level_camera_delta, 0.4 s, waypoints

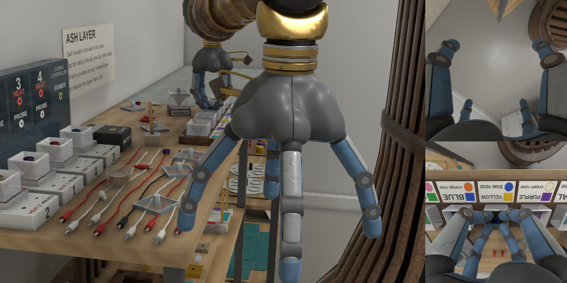R 5 335 1589, 0 100 0, -82 0 -58, 25, tips 0 -22 178, 22 0 178, 0 22 178, -22 0 178. L 86 259 569, 0 100 0, 2 0 100, 195, tips 0 110 179, 110 0 179, 0 -110 179, -110 0 179. Camera 399, 1 27 96, 100 -3 0

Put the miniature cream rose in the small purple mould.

R485480495500500500502t500499500i499500500m500499500r501500500 L500500500500500500500
